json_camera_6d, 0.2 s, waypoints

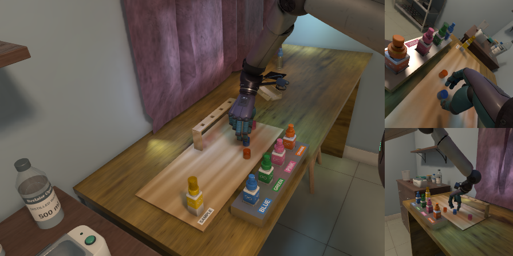R 187 21 1016, 10 84 54, -49 51 -71, 34, tips 15 22 125, 23 71 125, 6 72 125, -10 40 66, -21 40 59. Base. Camera 635, -9 -84 -54
{"arm": {"position": [0.187, 0.021, 1.016], "rotation": [0.866, 0.192, -0.461, -0.489, 0.511, -0.706], "gripper": 0.034, "thumb": [0.015, 0.022, 0.125], "index": [0.023, 0.071, 0.125], "middle": [0.006, 0.072, 0.125], "ring": [-0.010, 0.040, 0.066], "little": [-0.021, 0.040, 0.059]}, "base": [0.000, 0.000, 0.000]}

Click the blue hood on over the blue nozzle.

{"arm": {"position": [0.189, 0.033, 1.024], "rotation": [0.866, 0.193, -0.461, -0.489, 0.512, -0.706], "gripper": 0.034, "thumb": [0.015, 0.022, 0.125], "index": [0.023, 0.071, 0.125], "middle": [0.006, 0.072, 0.125], "ring": [-0.010, 0.040, 0.066], "little": [-0.022, 0.040, 0.058]}, "base": [0.000, 0.000, 0.000]}
